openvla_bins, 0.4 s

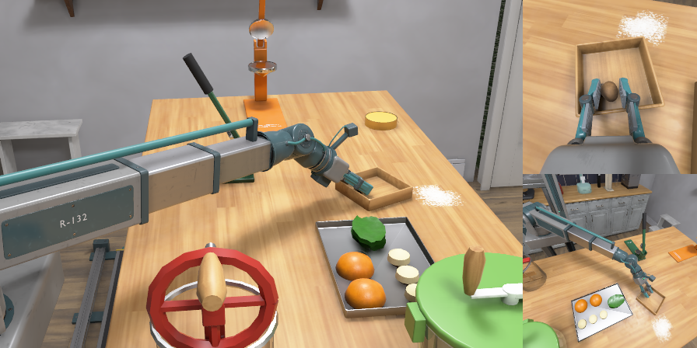R 233 25 1460, 72 41 56, 41 40 -82, 31. Camera 689, -1 -90 -44

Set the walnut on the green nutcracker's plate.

125 119 122 128 128 128 63
